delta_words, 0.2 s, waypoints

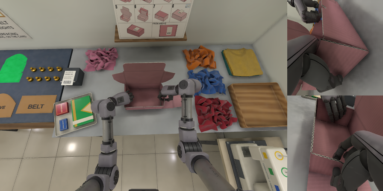R 131 728 250, -13 97 -22, -92 -4 38, 0, tips 13 38 108, 21 49 109, 5 46 61, -12 43 56, -28 39 49. L -118 739 267, 1 85 53, -99 10 -14, 22, tips 15 -34 123, 23 -70 124, 5 -71 124, -13 -71 121, -33 -70 109. Base. Head 0 69. Camera 1571, 0 93 36, 100 0 0

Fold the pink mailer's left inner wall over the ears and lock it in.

R left 2 down 9 near 6 tipnear 2t506517490i499484487m500500502r500500500l500500502 L left 2 up 1 near 1 tipnear 4 open 1t501501500i500498500m500498500r500499500l500498500 B500500500 E499500
